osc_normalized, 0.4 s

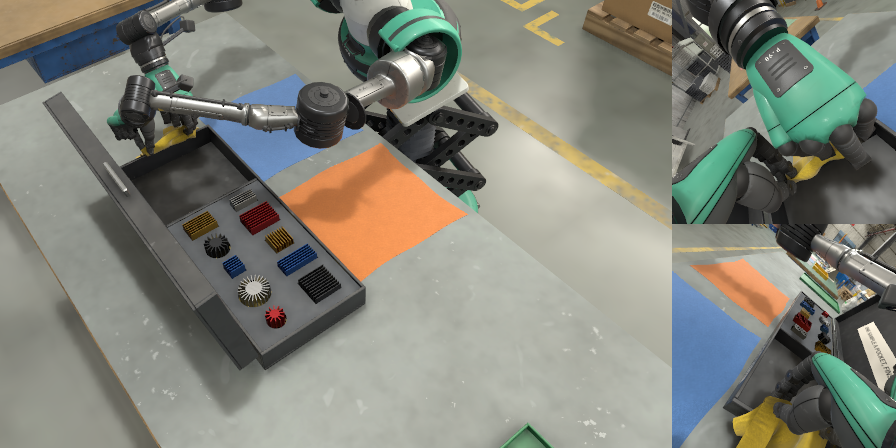R 581 76 95, -1 1 -100, -22 97 2, 0, tips 14 38 124, 24 50 125, 6 53 126, -10 43 56, -22 42 51. L 677 98 94, 0 1 -100, -24 97 1, 0, tips 15 -34 124, 24 -49 125, 5 -48 124, -10 -43 56, -22 -42 51. Base. Camera 700 1183 1003, -25 -60 -76, -91 41 -2

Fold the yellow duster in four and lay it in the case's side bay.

[-0.048, 0.276, -0.085, 0.000, 0.000, 0.000, 1.00, 0.000, 0.000, 0.000, 0.000, 0.000, 0.000, 0.000, 0.000, 0.000, 0.000, 0.000, 0.000, 0.000, 0.000, 0.000, -0.046, 0.278, -0.080, 0.000, 0.000, 0.000, 1.00, 0.000, 0.000, 0.000, -0.005, 0.003, -0.006, 0.000, 0.000, 0.000, 0.000, 0.000, 0.000, 0.000, 0.000, 0.000, 0.001, -0.001, 0.000]
